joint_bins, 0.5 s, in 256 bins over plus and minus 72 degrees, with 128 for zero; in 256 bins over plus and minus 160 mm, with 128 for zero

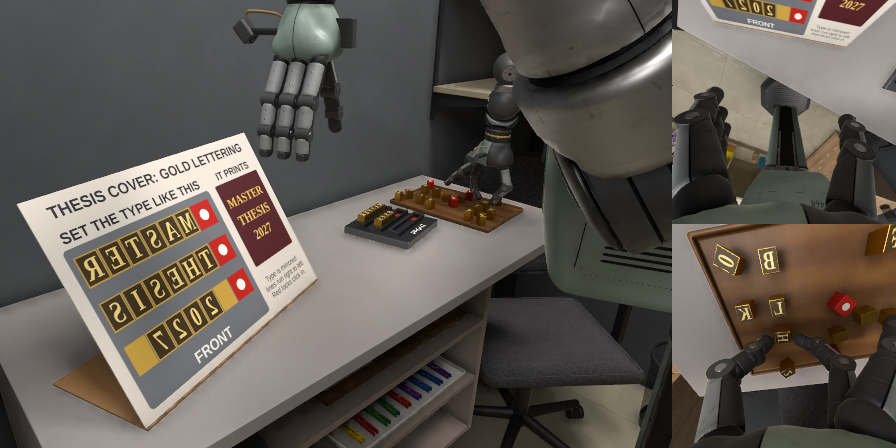R joints 30 121 -66 113 -48 10 119, 246 -630 895, 5 -3 -100, 90 -42 6, 23, tips 0 -22 145, 23 102 129, 0 19 146, -23 103 129. L joints 145 20 -108 113 -71 48 -87, 408 51 1179, 0 0 -100, 0 -100 0, 126, tips 0 76 145, 23 -74 147, 0 -74 147, -23 -74 147. Torso joints 718. Base. Camera 147 613 1316, 35 -85 -39, -92 -38 1

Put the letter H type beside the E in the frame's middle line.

128 126 126 127 130 126 128 48 128 128 128 128 128 128 128 128 128 128 128 128 128 128 128 128 128 128 128 255 128 128 128 128 128 128 128 128 128 128 128 128 128 128 128 128
